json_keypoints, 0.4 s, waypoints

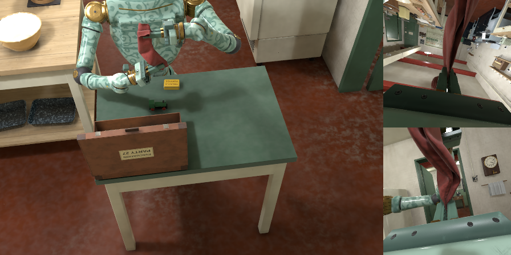R 486 44 306, -1 92 40, 100 1 0, 4. L 500 -8 488, 0 -100 0, 100 0 0, 4. Base. Camera 1883 31 1542, -64 6 -77, 12 99 -2
{"right": {"points": [487.5, -65.9, 258.9, 474.1, 44.1, 306.4, 498.0, 44.4, 306.5]}, "left": {"points": [499.9, 112.4, 488.1, 512.2, -7.6, 487.5, 488.2, -7.7, 487.5]}, "base": [0.0, 0.0, 0.000]}

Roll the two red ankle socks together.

{"right": {"points": [490.9, -84.1, 269.3, 479.4, 31.7, 300.4, 499.4, 31.9, 300.5]}, "left": {"points": [500.4, 111.1, 486.9, 510.1, -8.9, 487.4, 490.1, -8.9, 487.5]}, "base": [0.0, -0.2, 0.000]}
